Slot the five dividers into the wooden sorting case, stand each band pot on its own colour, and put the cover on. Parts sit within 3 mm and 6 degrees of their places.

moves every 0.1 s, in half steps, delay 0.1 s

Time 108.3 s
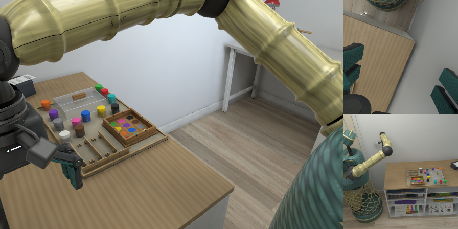C532 R446581316501600500426500432112e521518410

hold
B500500498
B500500494
B500500489
B500500483
B500500477
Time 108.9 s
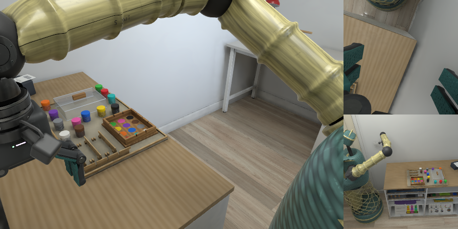C532 R447581318501600500425500434112e523518411

B500500471
R501500501 B500500466
B500500461
B500500455
B500500450
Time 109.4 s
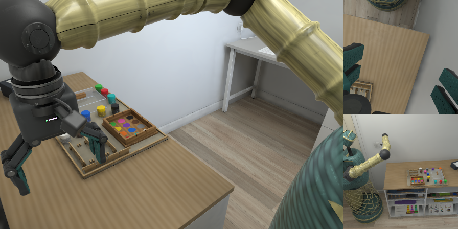C532 R452581335501600499417500444112e538518416

B500500446
B500500441
R501498501 B500500437
B500500433
B500500430
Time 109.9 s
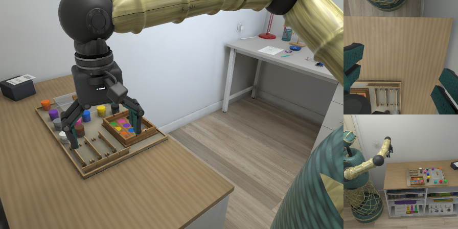C532 R466581361500600499407500463112e566518422

B500500426
B500500423
B500500421
B500500419
B500500416
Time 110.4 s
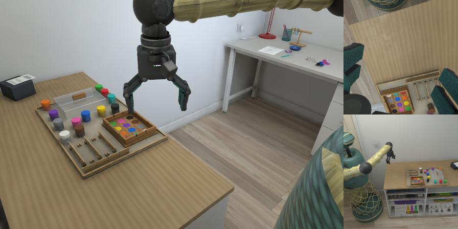C532 R492581389500600499400500490112e605518419

B500500415
B500500414
R500500500 B500500413
B500500413
B500500413
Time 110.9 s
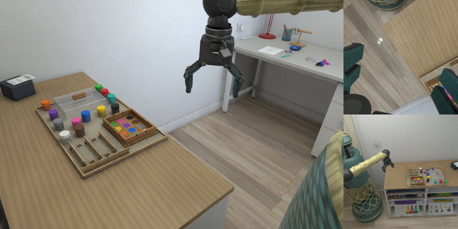C532 R530581410500600499403500522112e646518404

B500500413
B500500414
B500500416
B500500418
B500500419
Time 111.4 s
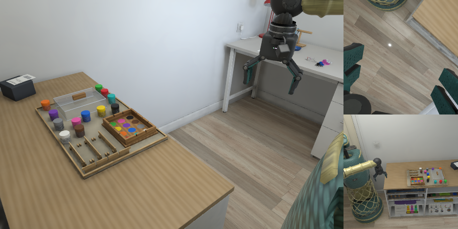C532 R573581419500600499415500552112e681518376

R499500499 B500500421
B500500424
B500500428
B500500431
B500500434
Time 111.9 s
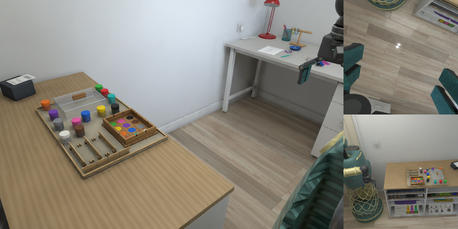C532 R611581414499600499433500574112e703518342

B500500438
B500500443
R499500501 B500500448
B500500452
R499500501 B500500457
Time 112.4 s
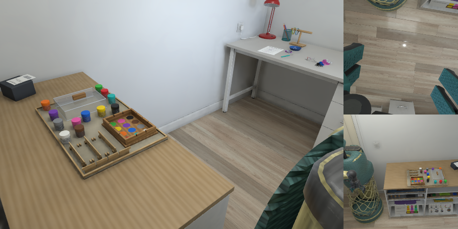C532 R638581404499600500450500587112e713518313

B500500462
B500500468
R499500501 B500500474
B500500479
B500500484
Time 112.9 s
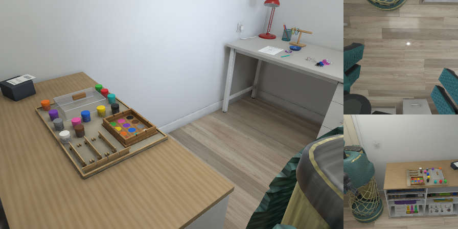C532 R652581396499600500461500592112e715518295

R497500500 B500500490
hold
R499500501 B502500502
B506500507
R501500501 B510500512
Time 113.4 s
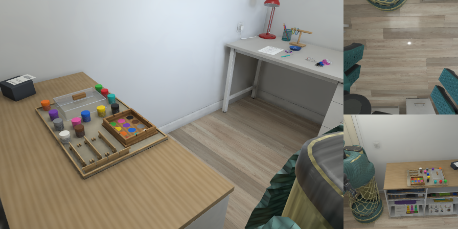C532 R655581394499600500463500593112e716518291

B514500517
B519500522
R499500501 B523501527
B527501532
B531501535
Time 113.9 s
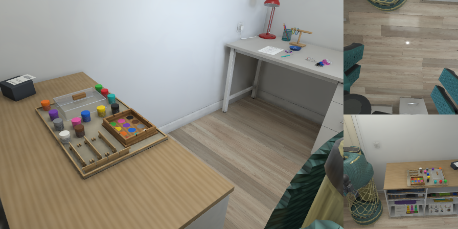C532 R654581404499600500456500590112e723518304

B535501539
B539502544
R500500503 B543502549
B547502551
B550502555
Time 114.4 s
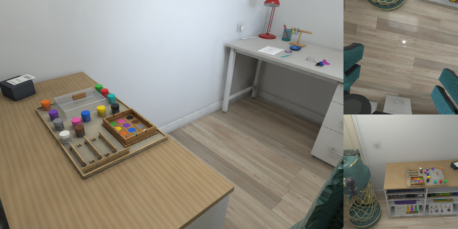C532 R652581425500600500442500582112e735518335

B553503560
B556503564
R497502503 B558504565
B561504569
B564504571
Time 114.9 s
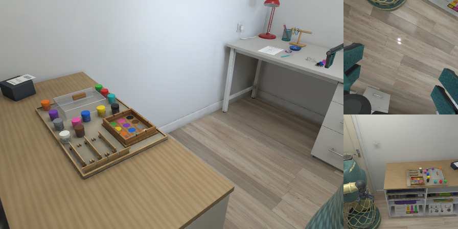C532 R643581452500600499425500566112e745518383

B566505574
B568505577
B570505577
B571505579
B573506581
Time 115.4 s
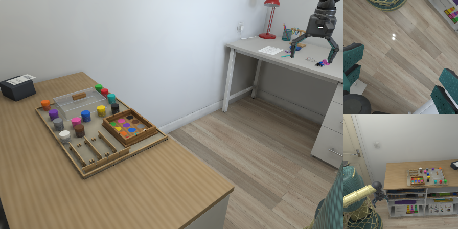C532 R625581482500600499409500542112e741518443

B574506583
B574506583
B575506584
B576506584
B576507584
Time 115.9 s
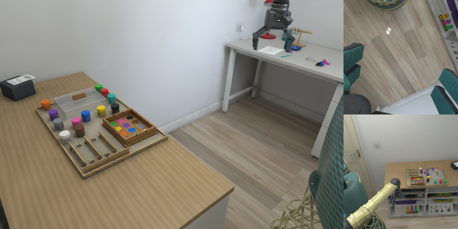C532 R595581507500600499401500511112e718518507

B575507585
B575506582
B574506581
B573506582
B572506581
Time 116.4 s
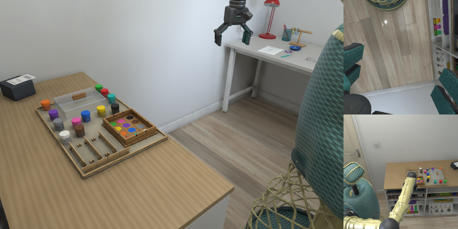C532 R558581522500600499402500479112e675518561

B571506579
B569506576
B567506573
B565505570
B563505566
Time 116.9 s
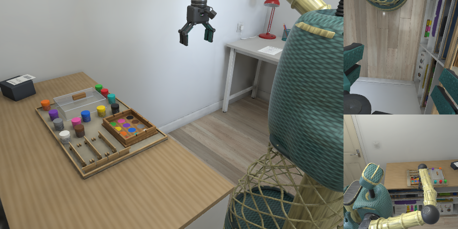C532 R521581524500600499413500451112e621518596

B560504564
B557504561
B555504558
B552503554
R500500500 B548503549
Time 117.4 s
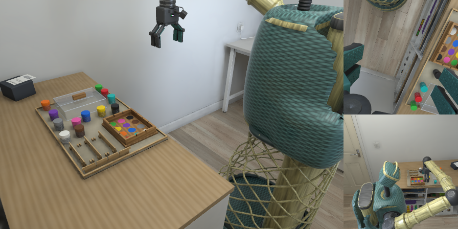C532 R491581518501600500428500431112e568518612

B544502546
B541502541
B538502538
R500500500 B534501534
B530501528
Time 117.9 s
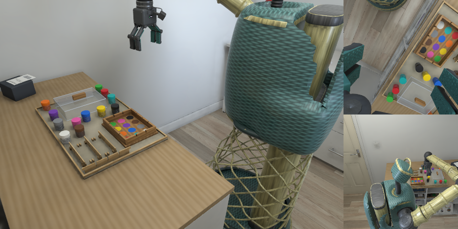C532 R470581509501600500441500419112e528518616

R503498500 B526501525
B521500520
B517500516
R504498502 B513500514
B509500510
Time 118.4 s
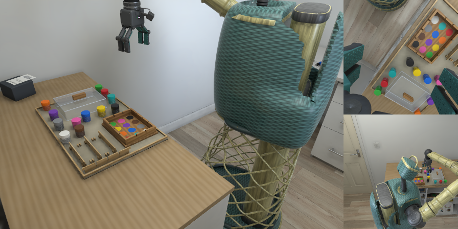C532 R460581503501600500449500414112e506518615

B505500506
B502500506
B500500514
B499500527
R499502496 B499500540
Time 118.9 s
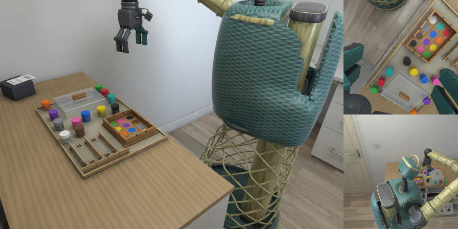C532 R459581500501600500452500413112e501518614

B500500551
R499500496 B500500561
B500500568
B499500573
B499500576
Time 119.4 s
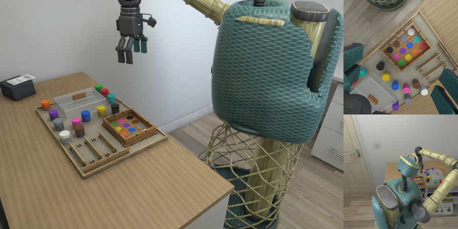C532 R464581471501600500471500404112e483518593

B500500577
B500500574
R500500500 B499500569
B499500563
B500500554
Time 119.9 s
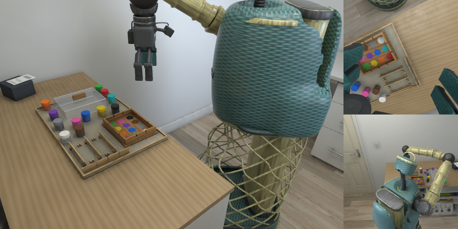C532 R480581438501600500498500400112e465518560

B500500543
B500500530
R500498503 B499500517
hold
R498500504
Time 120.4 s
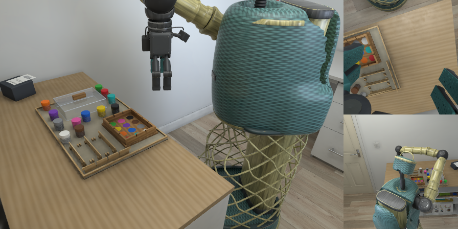C532 R490581425501600500510500401112e459518541

hold
hold
hold
R494512500500510500460
R487526498499522501460
R475544496499540501460
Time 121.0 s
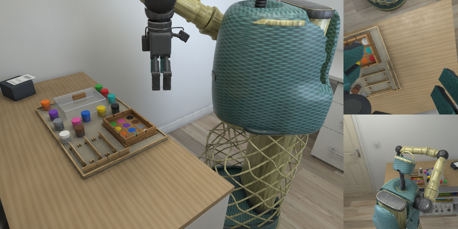C532 R489582425501600500507500400112e459518542

R465556494500556500500
R459562493500566500500
R456560493500570500500
R456558493499572501460
R456556493499572501466
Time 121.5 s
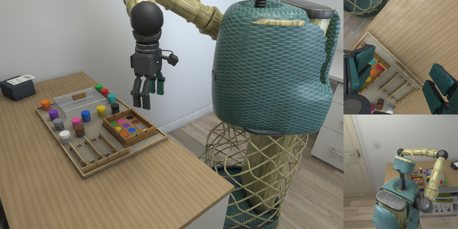C532 R480596424501600500457501410075e459518541

R456556493499572501500
R456556493499572501500
R458558492499572501500
R458558492500572500500e507498478
R456556493500572500500
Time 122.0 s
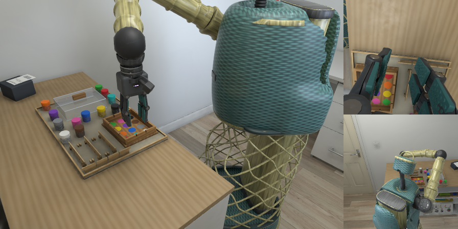C532 R468612422500600500410500457042e459519537

R456554493499572501500
R455554495499572501500
R455552495499572501500
R458552492499572501500
R459552493500570500500e507504469
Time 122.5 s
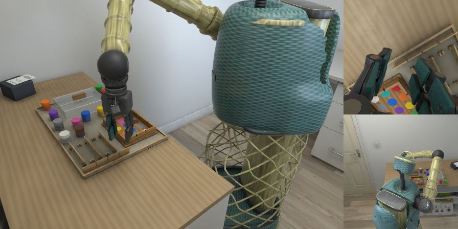C532 R456627420500600500403500524042e460520530

R458552495500568500500
R461550495499564501500
R472540496499548501500
R483528496501530501500
R493512498
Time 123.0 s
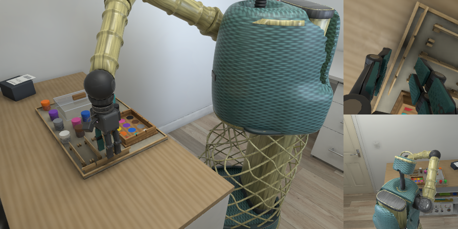C532 R446641419501600500432500574042e461523523

R499504501499504501500
hold
hold
R501500499500498500469
hold
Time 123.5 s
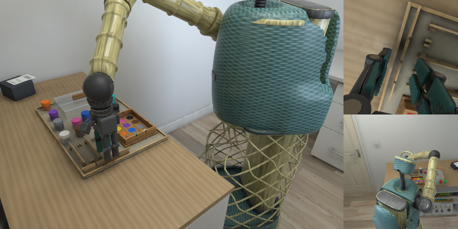C532 R445642419500600500437500578042e462524522

hold
hold
R500502500
R500512500
R497522500500502500500
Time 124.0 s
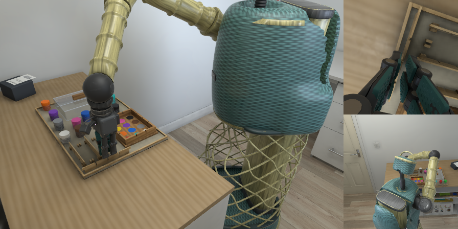C532 R445642419500600500437500577011e461524522

R497526500
R499520499
R500512500
R500506500500500500489
hold
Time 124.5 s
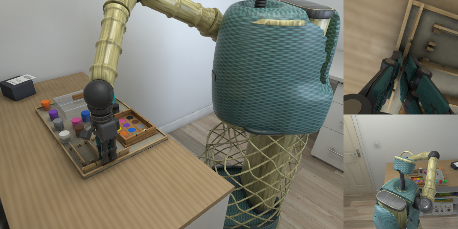C532 R444648418500600500437500578011e460527520

hold
hold
R500498500
R500486500
R501470504500496500500
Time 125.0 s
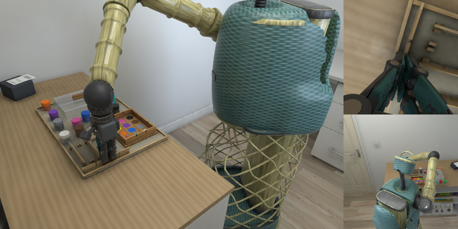C532 R444648418500600500437500578002e460527520

R507448520500482500500
R513436542500464500500
R519446566500446500500e494466575
R524466581501434499500
R523482586501428499500
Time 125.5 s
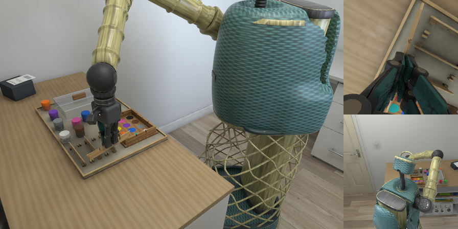C532 R447636427500600499420500560002e460520532

R523490586501428499500
R525494588503428500500
R528496588503426500500
R526500586504426499500
R525504588506428500500
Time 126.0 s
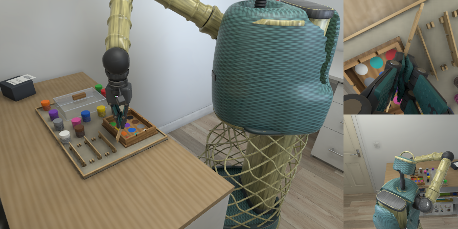C532 R453632450499600499400499497002e456519557

R522506585507430502500
R523506576508436503500
R517508555507452502500
R511510533506470500500
R503508516504486499500
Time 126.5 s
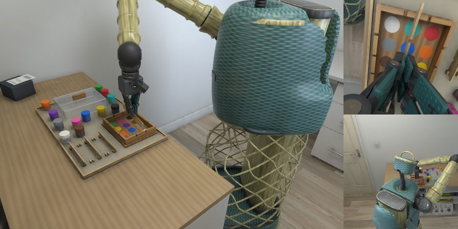C532 R459634471496600503419499442002e455521576

hold
hold
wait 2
R501500499
R501504499
R500510497
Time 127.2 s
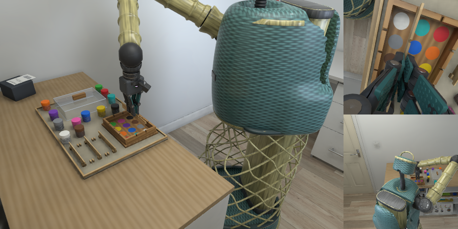C532 R460635473497600505423500437002e455522577

R499512499
R500512500
R500510500
R501512499
R501512499
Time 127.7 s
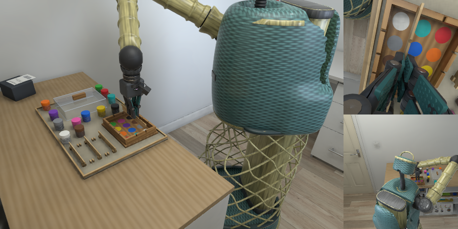C532 R460638472497600505423500437002e454523576

R500512500
R500510500
R500510500
R501508499
R503508497
